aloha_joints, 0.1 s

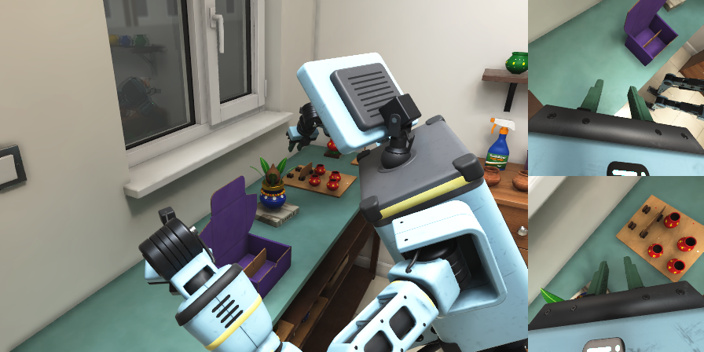R joints 140 90 -90 121 -119 101 81, 444 -557 225, 34 -51 -79, -84 -54 -1, 28. L joints 95 53 -23 89 -80 104 -40, 550 340 262, 19 -62 -76, -96 -29 0, 44. Torso joints 325. Base. Camera 282 919 752, 18 -90 -40, -98 -19 0
[1.655, 0.927, -0.398, 1.554, -1.390, 1.809, -0.691, 0.40, 2.448, 1.565, -1.577, 2.110, -2.083, 1.763, 1.407, 0.26, 0.325, 0.000, 0.000, 0.000]

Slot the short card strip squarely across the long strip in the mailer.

[1.655, 0.927, -0.398, 1.554, -1.390, 1.810, -0.691, 0.40, 2.397, 1.568, -1.596, 2.042, -2.143, 1.766, 1.499, 0.26, 0.325, 0.000, 0.000, 0.000]
